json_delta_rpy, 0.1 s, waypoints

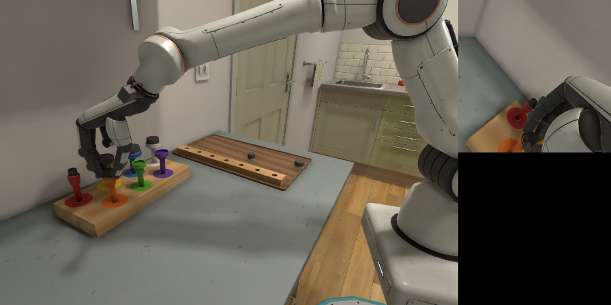R 803 161 977, 6 1 -100, 100 5 6, 12, tips 21 50 176, 33 83 178, 8 83 176, -15 61 79, -31 59 72. Base. Camera 405 593 1248, 24 -89 -39, -96 -27 3

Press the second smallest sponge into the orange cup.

{"arm": {"position": {"x": -1.9, "y": -0.5, "z": 2.0}, "rotation": {"roll": -0.2, "pitch": 1.5, "yaw": -0.1}, "grip": 0.00, "thumb": {"thumb_x": 2.7, "thumb_y": 27.3, "thumb_z": -9.8}, "index": {"index_x": -2.4, "index_y": -14.1, "index_z": -5.2}, "middle": {"middle_x": -0.7, "middle_y": -13.1, "middle_z": -5.1}, "ring": {"ring_x": -0.4, "ring_y": 0.5, "ring_z": -0.4}, "little": {"little_x": 1.0, "little_y": -0.3, "little_z": 0.7}}}
